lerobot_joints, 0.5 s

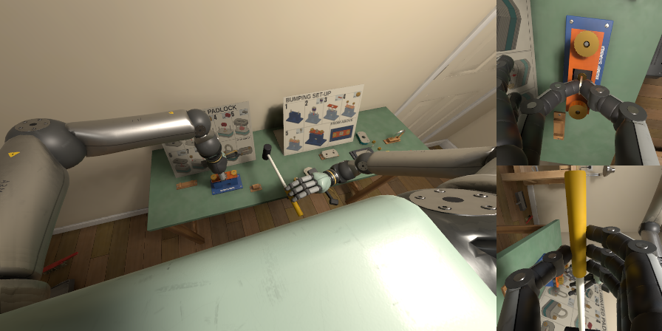R joints 39 81 -91 104 -20 65 18, 288 -236 1032, -11 99 -9, -4 9 100, 12, tips 0 -16 145, 23 15 146, 0 14 146, -23 13 146. L joints 82 13 -103 95 -70 -13 169, 484 -14 969, 8 -9 -99, -100 1 -8, 0, tips 0 8 144, 23 -77 145, 0 -4 145, -23 -77 145. Torso joints 889. Base. Head -16 58. Camera 120 -22 1600, 50 -15 -85, -28 -96 0
{"right_j1.pos": 38.7, "right_j2.pos": 81.0, "right_j3.pos": -90.6, "right_j4.pos": 104.0, "right_j5.pos": -19.6, "right_j6.pos": 65.4, "right_j7.pos": 17.8, "right_grip.pos": 9, "right_thumb_x.pos": 0.0, "right_thumb_y.pos": -15.9, "right_thumb_z.pos": 144.6, "right_index_x.pos": 23.0, "right_index_y.pos": 14.6, "right_index_z.pos": 146.2, "right_middle_x.pos": 0.0, "right_middle_y.pos": 13.6, "right_middle_z.pos": 146.0, "right_ring_x.pos": -23.0, "right_ring_y.pos": 12.8, "right_ring_z.pos": 146.4, "left_j1.pos": 82.3, "left_j2.pos": 13.4, "left_j3.pos": -103.1, "left_j4.pos": 94.9, "left_j5.pos": -69.5, "left_j6.pos": -12.5, "left_j7.pos": 169.3, "left_grip.pos": 0, "left_thumb_x.pos": 0.0, "left_thumb_y.pos": 8.4, "left_thumb_z.pos": 143.6, "left_index_x.pos": 23.0, "left_index_y.pos": -77.4, "left_index_z.pos": 145.5, "left_middle_x.pos": 0.0, "left_middle_y.pos": -4.3, "left_middle_z.pos": 144.8, "left_ring_x.pos": -23.0, "left_ring_y.pos": -77.5, "left_ring_z.pos": 144.7, "t1.pos": 888.5, "forward.pos": 0.0, "left.pos": 0.0, "turn_left.pos": 0.0, "pan.pos": -16.4, "tilt.pos": 58.5}

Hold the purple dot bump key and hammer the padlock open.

{"right_j1.pos": 38.7, "right_j2.pos": 81.1, "right_j3.pos": -90.6, "right_j4.pos": 104.0, "right_j5.pos": -19.6, "right_j6.pos": 65.4, "right_j7.pos": 17.7, "right_grip.pos": 0, "right_thumb_x.pos": 0.0, "right_thumb_y.pos": 5.4, "right_thumb_z.pos": 134.4, "right_index_x.pos": 23.0, "right_index_y.pos": 2.3, "right_index_z.pos": 142.0, "right_middle_x.pos": 0.0, "right_middle_y.pos": 0.5, "right_middle_z.pos": 140.4, "right_ring_x.pos": -23.0, "right_ring_y.pos": 4.8, "right_ring_z.pos": 143.6, "left_j1.pos": 82.0, "left_j2.pos": 13.0, "left_j3.pos": -103.3, "left_j4.pos": 94.2, "left_j5.pos": -69.4, "left_j6.pos": -12.6, "left_j7.pos": 169.1, "left_grip.pos": 0, "left_thumb_x.pos": 0.0, "left_thumb_y.pos": -10.2, "left_thumb_z.pos": 133.7, "left_index_x.pos": 23.0, "left_index_y.pos": -76.6, "left_index_z.pos": 145.5, "left_middle_x.pos": 0.0, "left_middle_y.pos": 24.6, "left_middle_z.pos": 125.9, "left_ring_x.pos": -23.0, "left_ring_y.pos": -77.6, "left_ring_z.pos": 144.6, "t1.pos": 888.3, "forward.pos": 0.0, "left.pos": 0.0, "turn_left.pos": 0.0, "pan.pos": -16.2, "tilt.pos": 58.4}
